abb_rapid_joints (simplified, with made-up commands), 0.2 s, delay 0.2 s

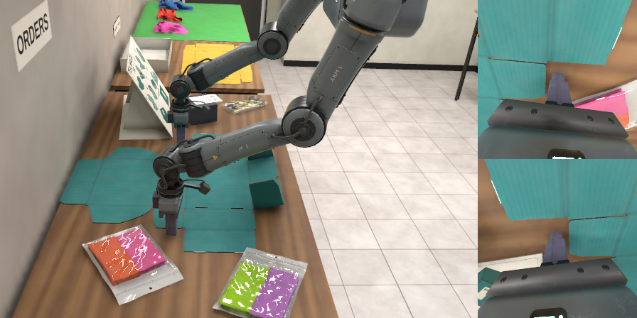R joints 22 11 7 40 -17 -62 -4, 490 -372 12, 0 0 -100, -14 99 0, 0. L joints 14 -2 -14 53 -5 -67 15, 465 152 12, 0 0 -100, 4 100 0, 0. Torso joints 646. Base. Camera 330 1256 863, -3 -87 -49, -100 0 5
T_ROB_R: MoveAbsJ [21.7,10.9,6.8,40.1,-16.5,-62.4,-3.6], v10, fine, tool0;
T_ROB_R: g_MoveTo 0.0;
T_ROB_L: MoveAbsJ [14.5,-1.8,-13.5,52.8,-4.7,-67.3,15.3], v10, fine, tool0;
T_ROB_L: g_MoveTo 0.0;
Set_torso [646.3];
Set_base [0.0,0.0,0.0];

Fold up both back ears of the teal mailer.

T_ROB_R: MoveAbsJ [20.9,9.8,6.0,41.8,-15.6,-63.0,-2.6], v80, fine, tool0;
T_ROB_L: MoveAbsJ [17.5,0.0,-17.7,49.8,-13.2,-66.2,26.1], v100, fine, tool0;
Set_torso [645.3];
Set_base [0.0,-0.1,0.0];
